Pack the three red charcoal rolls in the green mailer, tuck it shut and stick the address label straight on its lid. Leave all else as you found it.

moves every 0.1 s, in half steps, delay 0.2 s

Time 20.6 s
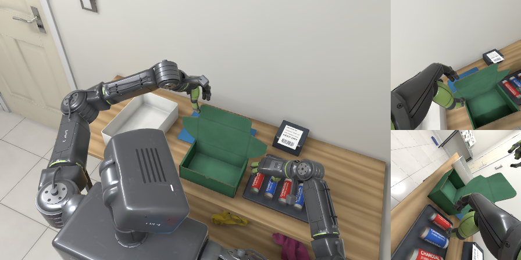C549 R564747416502593536410487541046t515516624i524577625m506577625r490540566l479539560e587717318 L513690450526596494458505409046t515484624i524423625m506423625r490460566l478461560e419674425

R499530512t500505499i500497499m500496499r500500499 L547506518t500496499i500503499m500504499r500500499l501500499
Rt500502500i500499500m500499500r500500499 L520500509t500498500i500501500m500501500l501500500
R496504499r500501500
Rr500500501
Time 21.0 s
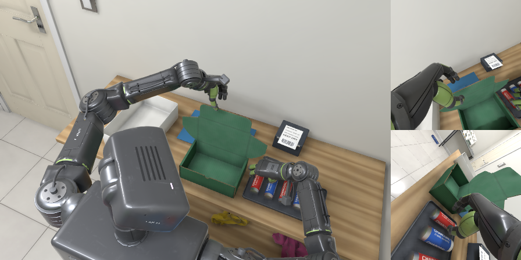C549 R565755419502593536410486541037t515521624i524573625m506573625r490540566l479539560e585719320 L525693454526596494458506409037t515479624i524427625m506427625r490460566l479461559e429673424

L497496497
hold
hold
L497496497
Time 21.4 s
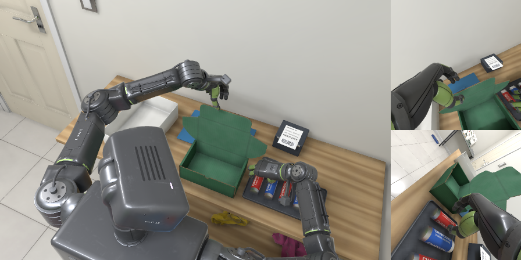C549 R564755419503593537410487541039t515520624i524574625m506574625r490540567l479539560e585719320 L525693454526596495458506409039t515480624i524426625m506426625r490460566l479461559e429673424

Rr500500499
hold
hold
hold
